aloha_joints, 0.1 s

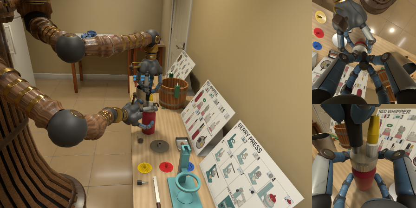R joints 27 71 -123 106 152 40 59, 670 176 128, 62 71 -32, 38 -64 -67, 96, tips 0 -59 178, 58 1 178, 4 57 178, -56 -6 178. L joints -54 87 91 106 -87 -90 -62, 668 201 264, 0 0 -100, -98 18 0, 25, tips 0 22 178, 22 0 178, 0 -22 178, -22 0 178. Torso joints 395. Base. Camera 725 -922 783, -1 88 -47, 100 4 6
[-0.943, 1.524, 1.585, 1.850, -1.518, -1.573, -1.089, 0.13, 0.000, 0.022, 0.178, 0.022, 0.000, 0.178, 0.000, -0.022, 0.178, -0.022, 0.000, 0.178, 0.467, 1.232, -2.139, 1.859, 2.652, 0.706, 1.026, 0.49, 0.000, -0.059, 0.178, 0.058, 0.001, 0.178, 0.004, 0.057, 0.178, -0.056, -0.006, 0.178, 0.395, 0.000, 0.000, 0.000]

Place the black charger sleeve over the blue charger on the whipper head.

[-0.943, 1.524, 1.584, 1.849, -1.519, -1.573, -1.087, 0.05, 0.000, 0.012, 0.172, 0.005, 0.001, 0.169, 0.000, -0.008, 0.170, -0.006, 0.001, 0.170, 0.472, 1.220, -2.138, 1.854, 2.629, 0.703, 1.030, 0.41, 0.002, -0.039, 0.172, 0.028, -0.018, 0.167, -0.017, 0.030, 0.168, -0.030, 0.017, 0.168, 0.395, 0.000, 0.000, 0.000]
